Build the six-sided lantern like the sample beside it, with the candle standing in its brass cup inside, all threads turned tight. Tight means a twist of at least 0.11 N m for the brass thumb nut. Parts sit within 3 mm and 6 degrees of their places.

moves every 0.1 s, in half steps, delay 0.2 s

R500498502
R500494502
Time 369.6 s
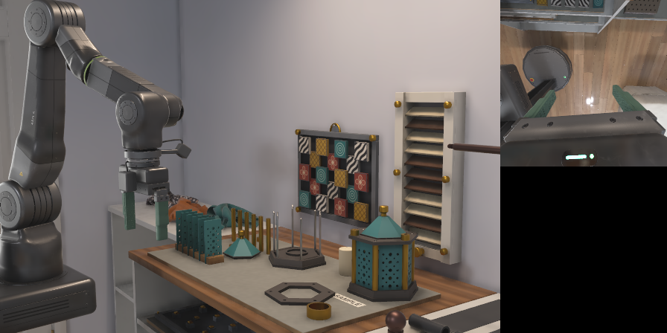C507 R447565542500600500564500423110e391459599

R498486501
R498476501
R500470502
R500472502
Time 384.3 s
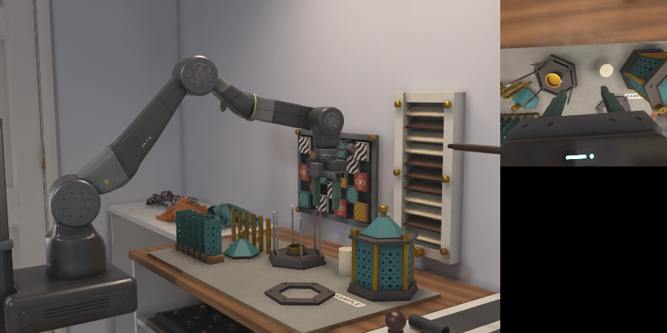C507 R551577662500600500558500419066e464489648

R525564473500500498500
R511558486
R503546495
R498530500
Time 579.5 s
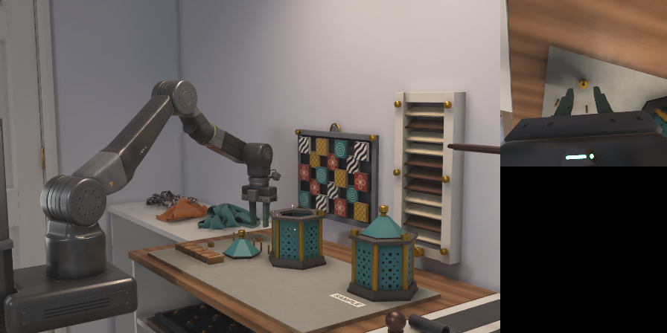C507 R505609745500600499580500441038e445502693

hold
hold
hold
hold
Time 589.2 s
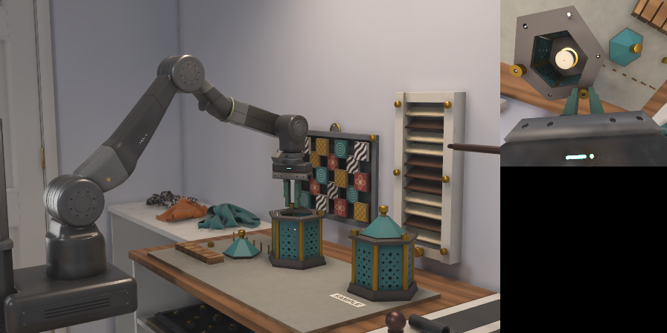C507 R529584701500600500412500548019e452486666

hold
R498496500500492500500
R498496500500454500500
R499498498500412500500
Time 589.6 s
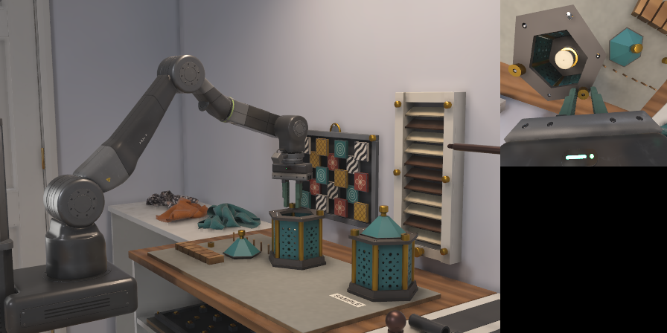C507 R529584701500600500412500548027e452486666

R499498498500392500500
R499498498500390500500
R498496500500390500500
R498496500500388500500
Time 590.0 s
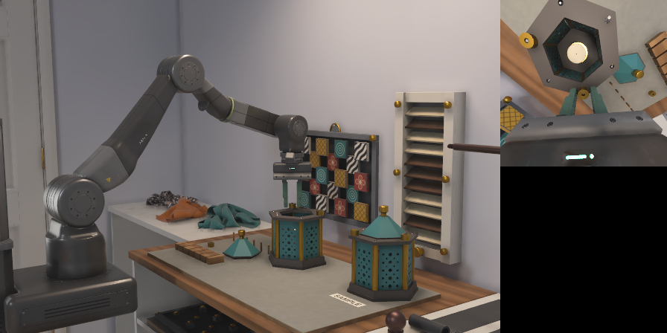C507 R529584701500600500400500494027e452486666

R499498498500388500500
R499498498500390500500
R498498500500390500500
R498498500500388500500
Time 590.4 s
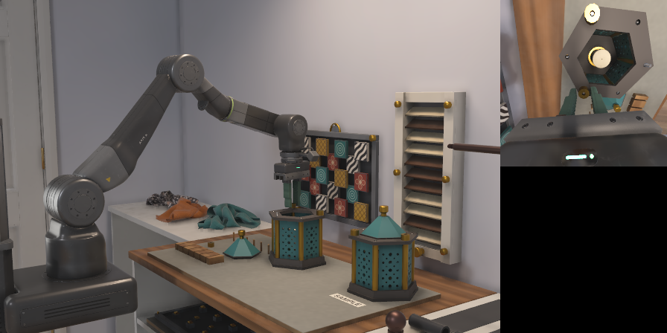C507 R529583701501600500438500421027e452486666

R499500498500388502500
R499498498500390500500
R498498500500390500500
R496498499500388500500
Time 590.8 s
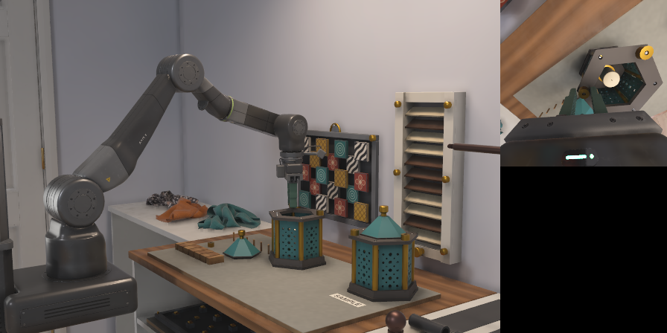C507 R529583701500600500518500402027e452486666

R498500500500388500500
R498498500500390500500
R499498498498390500500
R499498498500388500500
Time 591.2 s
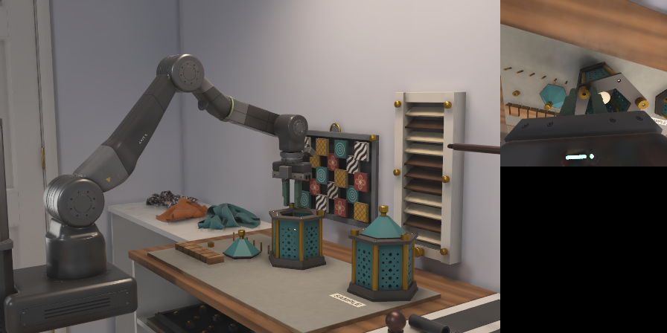C507 R529583701500600500586500448027e452486666

R498500500500388500500
R498498500500390500500
R498498500500390500500
R499498498500388500500
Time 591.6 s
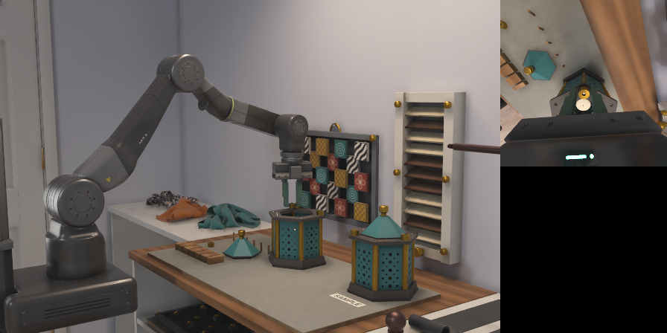C507 R529583701500600500595500530027e452486666

R499498498500388500500
R498498500500390500500
R498498500500390500500
R498498500500396500500
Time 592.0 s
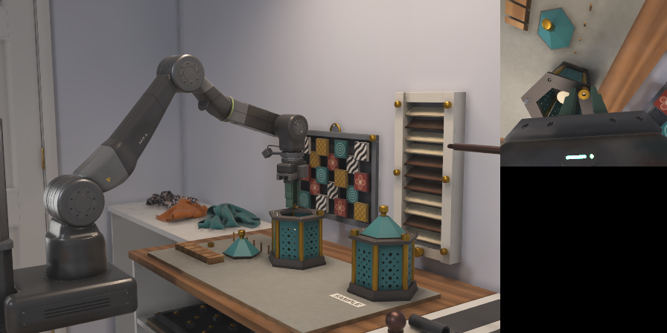C507 R529583701500600500541501591027e452486666

R498498500502436500500
R498500500502478500500
R500500498
hold
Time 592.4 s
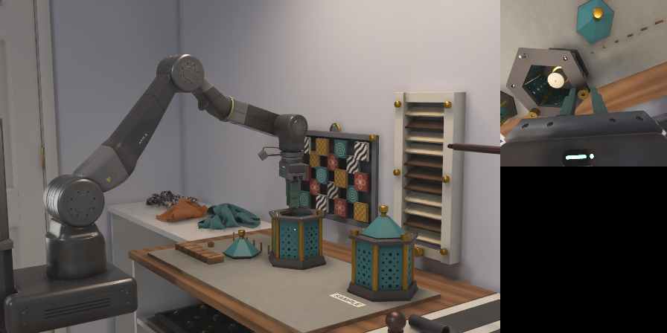C507 R528583701500600500473500596027e452486666

R499498498500500498473
hold
hold
hold
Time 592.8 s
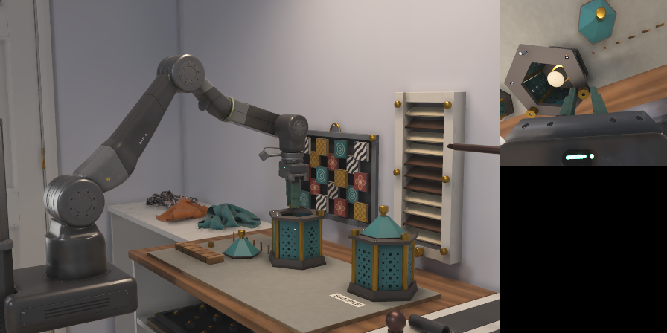C507 R529583701500600500471500596027e452486666

hold
hold
R498498500500508500500
R498498500500548500500
R498498500500590500500
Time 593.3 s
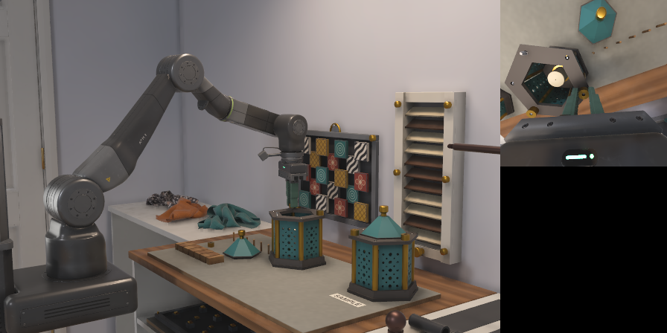C507 R529583701500600500471500596019e452485666

R498498500500608500500
R498498500500610500500
R498498500500610500500
R498498500500610500500
